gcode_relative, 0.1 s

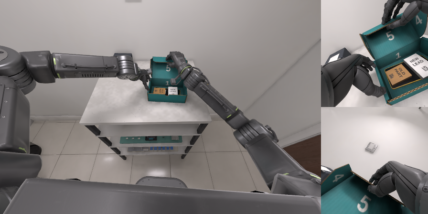R 677 -4 1005, 68 49 -54, 54 17 83, 6, tips 13 28 104, 18 45 106, 3 47 105, -11 46 104, -24 42 92. L 579 97 926, 0 -30 -95, -100 -7 2, 57, tips 14 -5 104, 19 -75 105, 3 -74 105, -11 -75 102, -23 -77 91. Base. Camera 124 5 1354, 59 3 -81, 6 -100 0

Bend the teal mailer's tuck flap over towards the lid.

T1 G91 G1 X0.0 Y0.0 Z0.0 A0.0 B0.0 C0.0 S24.3
T1 M100 (thumb) 0.0 -5.8 -0.2
T1 M100 (index) 0.0 9.1 -0.7
T1 M100 (middle) -0.1 8.2 0.0
T1 M100 (ring) -0.4 10.2 -0.1
T1 M100 (little) -0.5 8.7 0.0
T2 G91 G1 X0.0 Y0.0 Z0.0 A0.0 B0.0 C0.0 S55.4
